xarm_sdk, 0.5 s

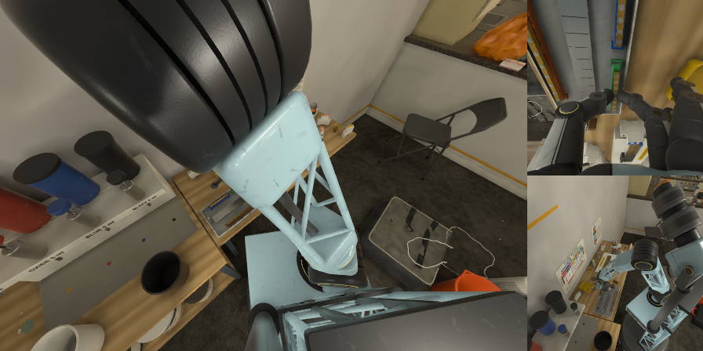R 446 240 53, 15 -15 -98, 84 54 5, 2, tips 0 -14 175, 30 100 175, 0 12 177, -30 103 173. Camera 10 193 756, 55 -8 -83, -15 -99 0
arm.set_servo_cartesian([446.3, 239.8, 53.3, 177.3, 11.9, 122.2])
arm.set_gripper_position(13)
arm.move_thumb(0.0, -13.6, 175.1)
arm.move_index(30.3, 99.8, 174.6)
arm.move_middle(0.0, 12.0, 177.1)
arm.move_ring(-30.3, 103.0, 173.4)

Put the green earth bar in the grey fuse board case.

arm.set_servo_cartesian([446.4, 239.2, 50.7, 177.3, 11.9, 122.4])
arm.set_gripper_position(0)
arm.move_thumb(0.0, -3.8, 170.6)
arm.move_index(30.3, 99.4, 174.8)
arm.move_middle(0.0, -3.9, 170.2)
arm.move_ring(-30.3, 107.7, 170.5)
